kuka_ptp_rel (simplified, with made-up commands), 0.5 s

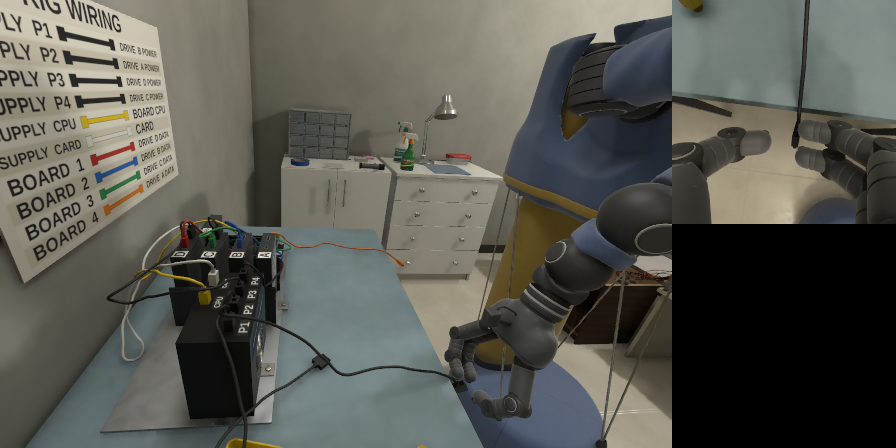R joints 105 -4 134 129 24 -24 -23, 456 -622 787, 5 -40 -91, -99 -10 -1, 24, tips 0 -24 159, 15 23 160, -15 23 160. Torso joints 684. Base. Camera 787 -902 1231, -91 9 -41, 7 100 7

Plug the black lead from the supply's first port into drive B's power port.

PTP_REL {A1 -7.03, A2 -10.55, A3 3.88, A4 1.20, A5 -18.67, A6 -2.68, A7 20.43}
GRIP(24.0)
SET_torso({t1 1.0})
SET_base({forward 0.0, left 0.1, turn_left -0.01})
